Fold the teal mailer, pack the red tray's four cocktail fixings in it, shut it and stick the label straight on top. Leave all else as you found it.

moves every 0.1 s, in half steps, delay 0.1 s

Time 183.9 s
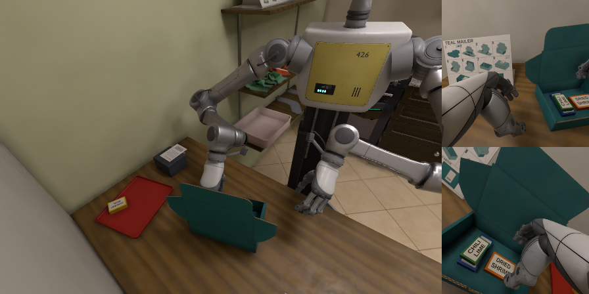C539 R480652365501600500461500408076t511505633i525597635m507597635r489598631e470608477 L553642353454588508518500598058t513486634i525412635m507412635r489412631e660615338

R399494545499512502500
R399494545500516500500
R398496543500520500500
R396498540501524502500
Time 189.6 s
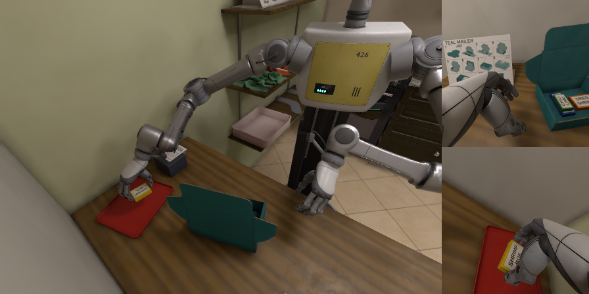C539 R415656380499600500427499432065t512510634i525591636m506592635r489592631e466600483 L553642353454588508518500598058t513486634i525412635m507412635r489412631e661615338

R621474501501476498500t500512499e500484534
R621480492499474496500t500512499
R620484483501474496500t500512499
R619490473501474498500t500512500
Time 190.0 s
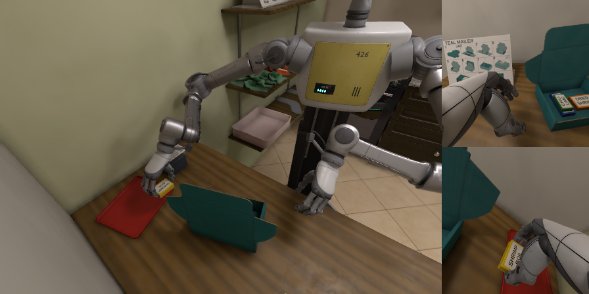C539 R439651379499600500439499420065t512510634i525591636m506592635r489592631e467598488 L553642353454588508518500598058t513486634i525412635m507412635r489412631e661615338

R619496464501474498500t500512500
R616500460501474498500t500512500
R615500457501476498500t500512499
R614502455501480498500t500512499
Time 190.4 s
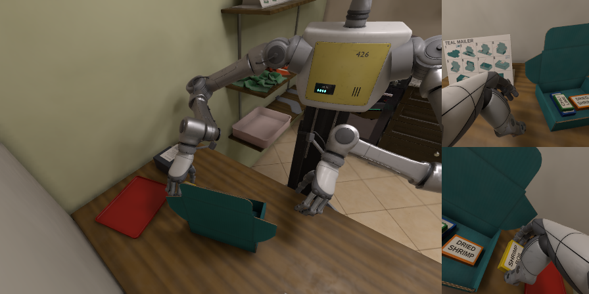C539 R462651372499600500455500411065t512510634i525591636m506592635r489592631e468604483 L553642353454588508518500598058t513486634i525412635m507412635r489412631e661615338

R609506455499486498500t500512499
R597508460498490499500t500512499
R583506466500492500500t500512499
R552502480t500512499
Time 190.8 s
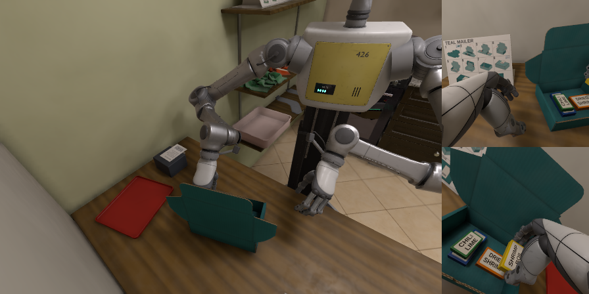C539 R483653363499600500463500407065t512510634i525591636m506592635r489592631e472613472 L553642353454588508518500598058t513486634i525412635m507412635r489412631e661615338

Rt499512500
R504498501499498498500t499512500
Rt499512500
R501498502500500500500t499512499
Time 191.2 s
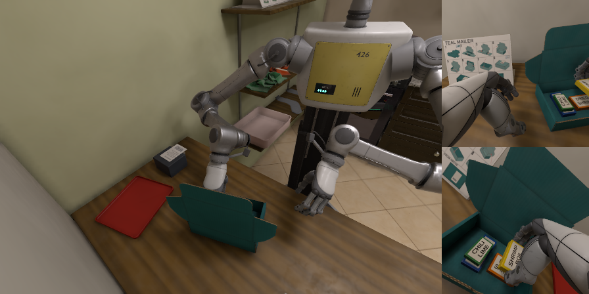C539 R487653361500600500465500406065t512510634i525591636m506592635r489592631e473614471 L553642353454588508518500598058t513486634i525412635m507412635r489412631e660615338

Rt499512499
Rt499512499
Rt499512499
Rt499512499
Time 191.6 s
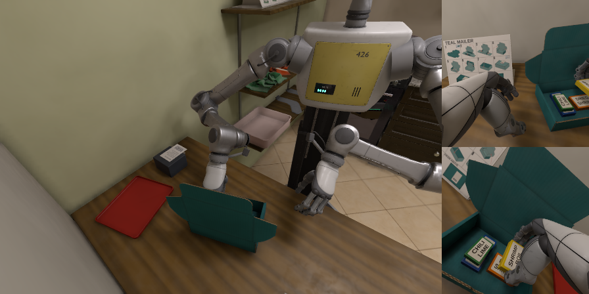C539 R487653361500600500465500406065t512510634i525591636m506592635r489592631e473614470 L553642353454588508518500598058t513486634i525412635m507412635r489412631e661615338

R501498502t499512499
R501498504t499512499
Rt499512499
Rt499512499
Rt499512499
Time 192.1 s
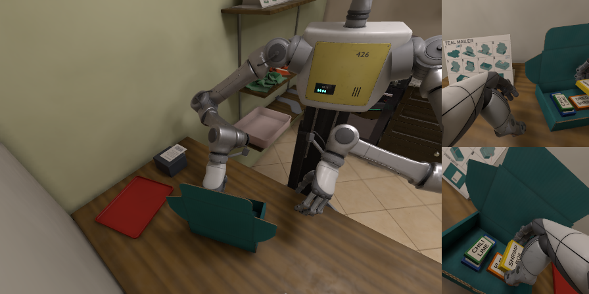C539 R487653362500600500465500406065t512510634i525591636m506592635r489592631e473614471 L553642353454588508518500598058t513486634i525412635m507412635r489412631e660615338

Rt499512500
R500508500t499512500
R496524499t499512500
R492542500t499512499m499498500e508512502
R489554501t499512499e511516505
R489556503t499512499e515520506
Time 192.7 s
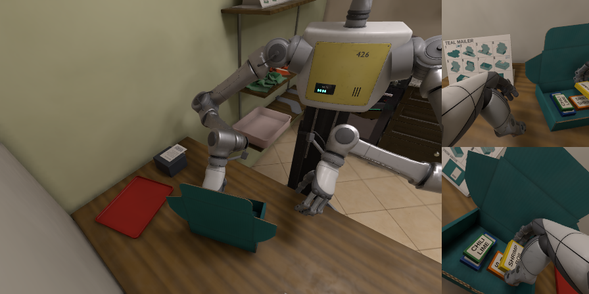C539 R486659362500600500465500406065t512510634i525591636m506592636r489592631e474616472 L553643353454588508518500598058t513486634i525412635m507412635r489412631e660615338

R493552504t499512499e515520506
R499542504t499512499
R501530502t499512499
R501518502t499512499
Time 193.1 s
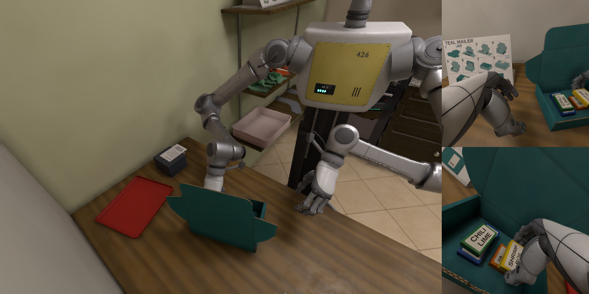C539 R484670362500600500465500406065t512510634i525591636m506592636r489592631e477619473 L553642353454588508518500598058t513486634i525412635m507412635r489412631e660615338

Rt498512499
Rt498512499
Rt498512499
R502500501t498512499
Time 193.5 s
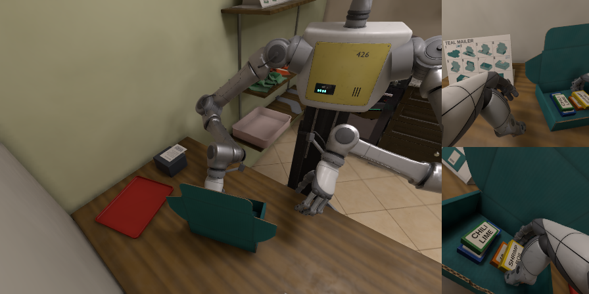C539 R484671362500600500465500406067t512509634i525592636m506593636r489592632e477620474 L553642353454588508518500598058t513486634i525412635m507412635r489412631e660615338

Rt499506500i500496500m500499500r500499500
Rt500501500i500500501m500500501r500500501
Rt500499500i500501500m500501500r500501500
hold
Rt500499500i500501499m500501499r500501499
Ri500501500m500502500r500502500
Rt499497500i500504500m500504500r500504500
Ri500503500m500503500
Rt500498500
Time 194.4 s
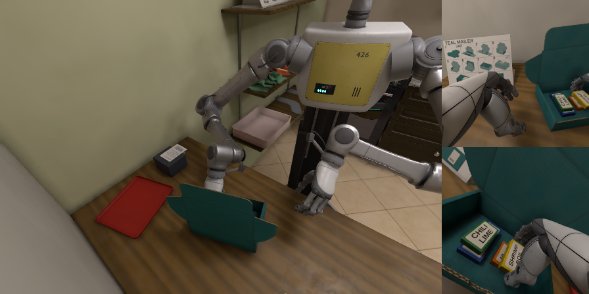C539 R484672362500600500465500406075t511505634i525596635m506597635r489597631e477620473 L553642353454588508518500598058t513486634i525412635m507412635r489412631e660615338

hold
Rm501500500
R504494501
R504486501
R502474501
R504458499
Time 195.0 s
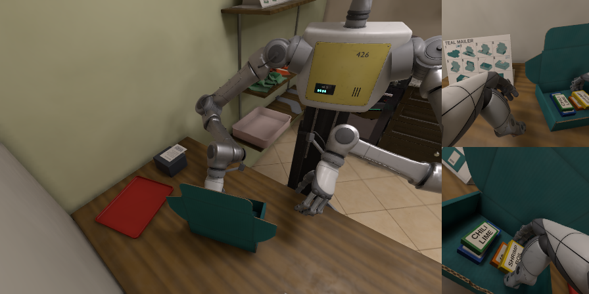C539 R484669362500600500465500406075t511505634i525596635m507597635r489597631e477619473 L553642353454588508518500598058t513486634i525412635m507412635r489412631e660615338

R509440498
R516430496
R518426495
R516444496
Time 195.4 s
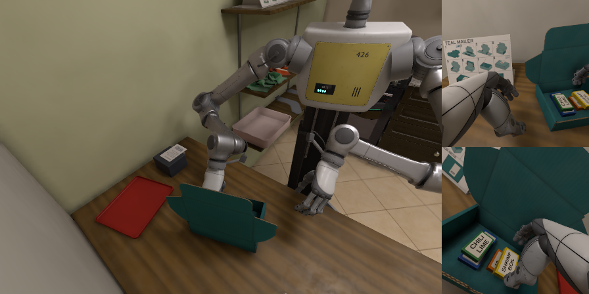C539 R486657361500600500465500406075t511505634i525596635m507597635r489597631e473615471 L553642353454588508518500598058t513486634i525412635m507412635r489412631e660615338

R509468498
R504492501
hold
hold
R479488521499506496500t501503500i500498500m500497500r500497500 L490504472t499503500i500497500m500497500r500497500
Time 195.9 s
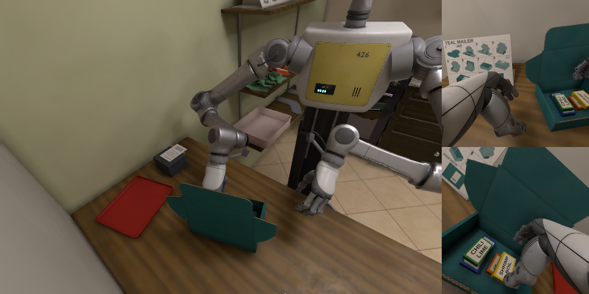C539 R487653361500600500465500406075t511505634i525596635m507597635r489597631e472614470 L553642353454588508518500598058t513486634i525412635m507412635r489412631e660615338

R454480541499514489500t500506500i499496500m500498500 L475512443t499506500i500494500m500494500r500494500e500480487
R433480555500518485500t500501500i500499500r500499500 L463516420e495472482
R427490556500518485500t500501500i500499500m500499500r500499500 L456514416e486474483
R434508547501514490500t500499500 L452512417e475478486
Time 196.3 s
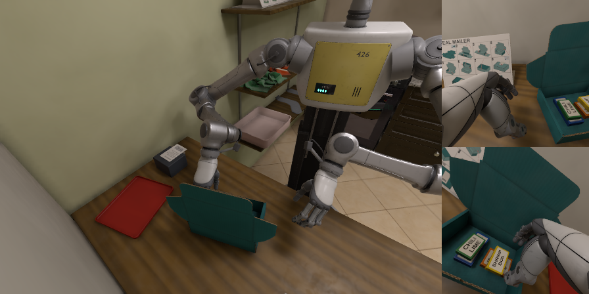C539 R477650369508600499456503410070t512508634i525594635m507595636r489595631e470607482 L547645341454588509518500598068t512491634i525407635m507407635r489406631e659610336

R450526533 L447510426
R474536517501504498500 L444510450
R492538506500502500500 L445510475499500502500
R501536502 L450508500
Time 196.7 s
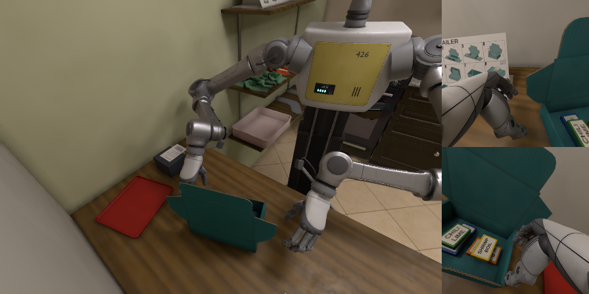C539 R468656374512599499452505413069t512508634i525593635m507594636r489594631e471607486 L536648328454588509518499598069t512492634i525406635m507406635r489406631e651608335

R504532501 L459504511e456502508
R504526501 L476502512
R506526502i500502500 L490500505
R505526504
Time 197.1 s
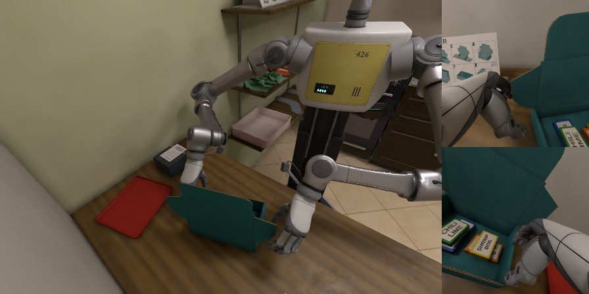C539 R468660374511599497452503412069t512508634i525592635m507594636r489594631e472610487 L529649329454588509518500598069t512492634i525406635m507406635r489406631e645609336

R503526503
hold
Ri500503501
Ri500504502
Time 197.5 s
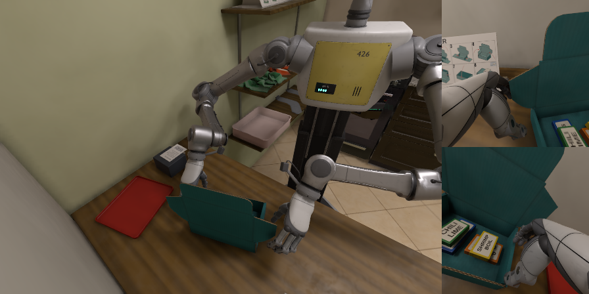C539 R468660374510599496452502412069t511507634i525591634m507594636r489594631e473610487 L528649329453588509518500598069t512492634i525406635m507406635r489406631e644609336

Rt500501501
Rt500502500i501506501
L499500498
Ri501507501
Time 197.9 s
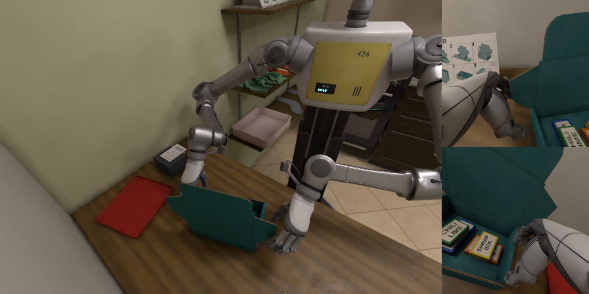C539 R468660374510599496452501412068t512508634i524591636m507594636r489594631e473610487 L528649329453588508518500598069t512492634i525406635m507406635r489406631e644609336

Ri501507500
Ri501508500
hold
Ri501508500 L502500507
Ri501509500 L507498519
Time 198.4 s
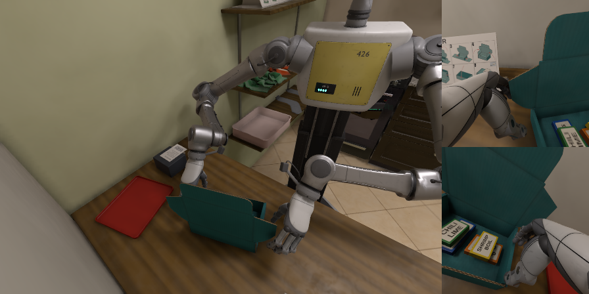C539 R468660374510599496452501412068t512508634i525591636m507594636r489594631e473610487 L528649329453588508518500598069t512492634i525406635m507406635r489406631e644609336

L509500532
Ri501510500 L511500541
L507502548e495512509
Ri501511500 L502500549e487510509
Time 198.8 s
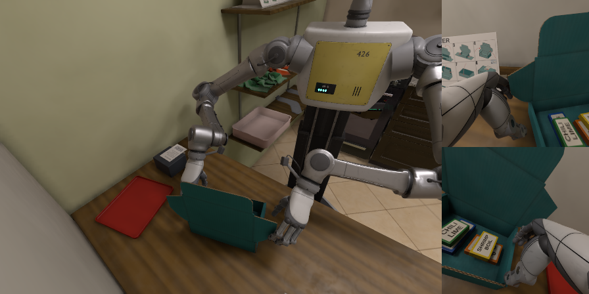C539 R468660374510599496452501412068t512509634i525591636m507594636r489594631e473610487 L531649337453588508518500598070t512492634i525405635m507406635r489406631e645612338

Rt500500501 L492498548i500502501e478508510
Ri502511500 L482492545
Ri502512500 L473486540i500505501
Rt500499500i502512499 L465482533i501506500
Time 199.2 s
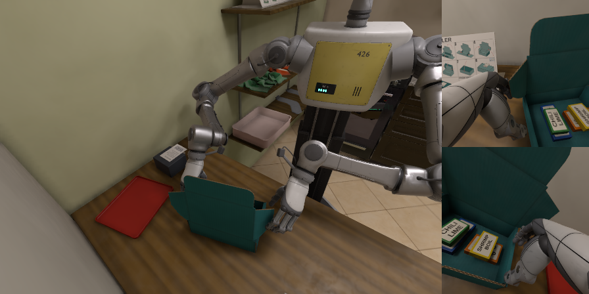C539 R468660374510599496452501412067t512509635i524591636m507594636r489594631e473610487 L528648346453588508518500598071t512492634i524403635m507406635r489406631e640613340

Ri502513499 L462482524500500500500i501506500
L464484514
L482492505e481490501
Ri503513500 L509500497i502504500
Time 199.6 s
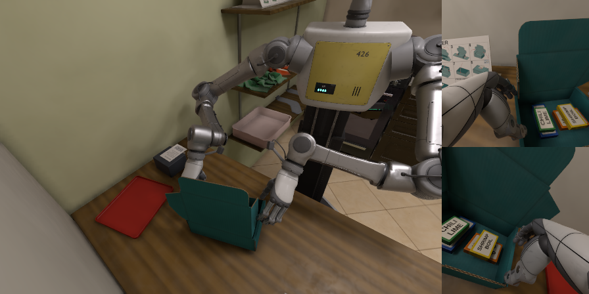C539 R467660374510599496452502413068t512509634i524592635m507594636r489594631e473610487 L522646349454588508517500599070t512492634i524406635m507406635r489406631e633613342

Rt500498499i504513499 L523504494
Ri504514499 L516504494
hold
Li501501500
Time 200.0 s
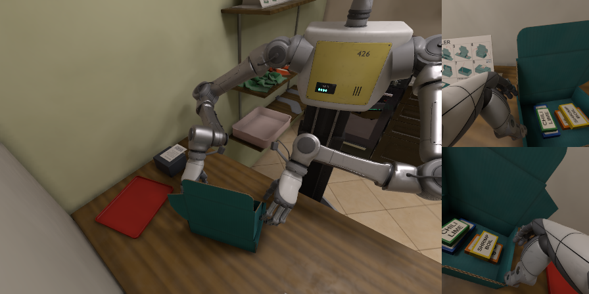C539 R468660374510599496451501413069t512508633i525592635m507594636r489594631e473610487 L525646349453588508517500598068t512492634i525409635m507406635r489406631e636613341

Li501500501
hold
Ri502514500 Li501499500
Ri502515500
Rt500499501 L497514503500502485500i500498500
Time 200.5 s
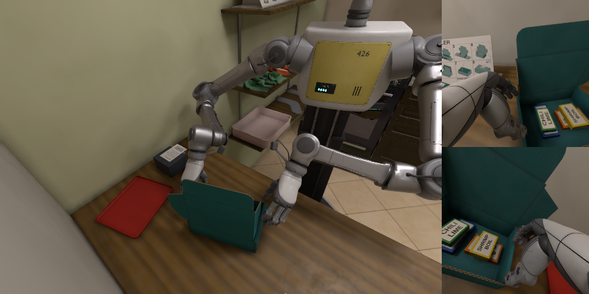C539 R468660374510599496451501413069t512508633i525592635m507594636r489594631e473610487 L525646349453588508517500598069t512492634i525408636m507406635r489406631e636613341

Rt500500501 L493532510498506464500
R500518500t500501500i502515498 L489548516498508451500i500499500e427470507
R496506501t500502500i501509499 L489554517496508449500e423470513
R479482502505500491500t500507500i500500499m500498500 L492550512497506462500
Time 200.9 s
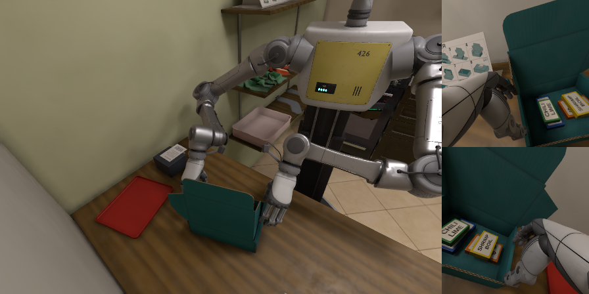C539 R468660375510599496452501413071t512508634i526596636m507594636r489594631e472610487 L525653351476597508520497598070t512492634i525406636m507406635r489406631e624608343

R458454506498500487500t500512499i499492500m500496499e472442510 L498540508499504477500
R431438513488502478500t500498500i499496500m500501500r500501500e469426526 L505532506
R411440519478504468500t499494500i500499500m500502500e474428530 L508526507499500496500
R403456504475506465500i500501500 L507530504
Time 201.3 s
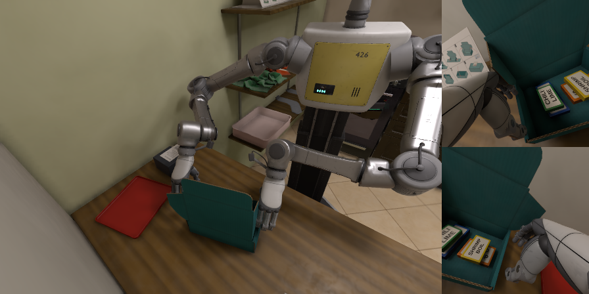C539 R458652376522597491451503413064t512512634i525593635m507593635r489594631e467597492 L524660352489599506522496598071t512492634i526404635m507406635r489406631e620608345

R406468480476506468500 L502530501i499503500
R438486450483504478500 Li499505501
R475500430491502489500 Li498506501
R514510431
